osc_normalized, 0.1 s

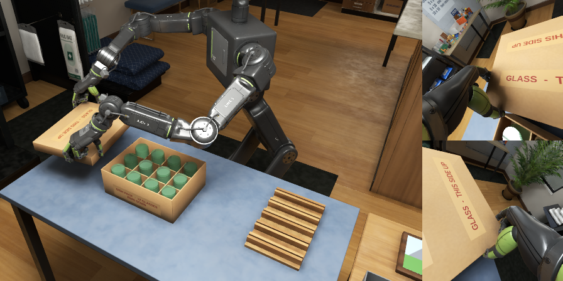R 626 -112 167, 1 7 -100, 100 -9 0, 53, tips 10 0 124, 14 91 126, 7 44 69, -10 41 61, -22 40 56. L 669 202 164, 1 -7 -100, -100 8 -1, 81, tips 14 1 124, 24 -95 125, 6 -94 125, -10 -41 67, -21 -39 60. Base. Camera 661 1274 981, -31 -74 -60, -93 37 3

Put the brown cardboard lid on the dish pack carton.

[0.000, 0.000, 0.000, 0.000, 0.000, 0.000, 0.24, 0.001, -0.037, 0.006, 0.001, 0.033, 0.004, 0.000, 0.000, -0.006, 0.000, 0.000, 0.000, 0.000, 0.000, 0.000, 0.000, 0.000, 0.000, 0.000, 0.000, 0.000, -0.38, 0.001, -0.006, 0.001, 0.000, 0.000, 0.000, 0.000, 0.000, 0.000, 0.000, 0.000, 0.000, 0.000, 0.000, 0.000, 0.037, -0.133, 0.087]
